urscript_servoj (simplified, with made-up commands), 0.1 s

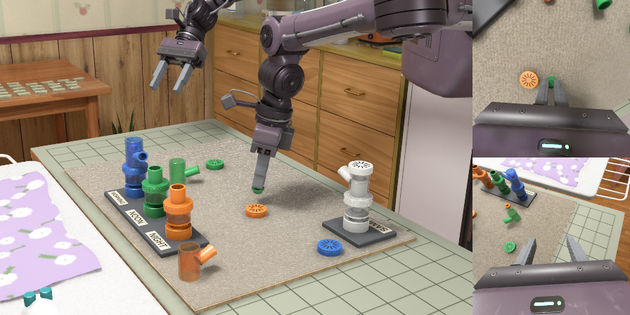R joints 96 59 -102 86 -40 19 -105, 649 -230 1025, 45 55 -71, 78 -63 0, 58. L joints 99 34 -111 106 -67 -5 -38, 486 107 917, 16 -6 -99, -33 -95 0, 10. Torso joints 746. Base. Camera 689 1191 1371, -14 -93 -35, -99 14 1
right: servoj([1.6705, 1.0310, -1.7726, 1.4996, -0.7008, 0.3382, -1.8390])
right: rq_move(121)
left: servoj([1.7296, 0.5871, -1.9322, 1.8414, -1.1641, -0.0846, -0.6656])
left: rq_move(232)
set_torso([0.746])
set_base([0.000, 0.000, 0.0000])

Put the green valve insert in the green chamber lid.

right: servoj([1.6702, 1.0301, -1.7728, 1.4980, -0.7007, 0.3388, -1.8393])
left: servoj([1.7675, 0.5707, -1.9093, 1.7426, -1.1954, -0.0080, -0.7346])
left: rq_move(237)
set_base([0.000, 0.000, -0.0002])
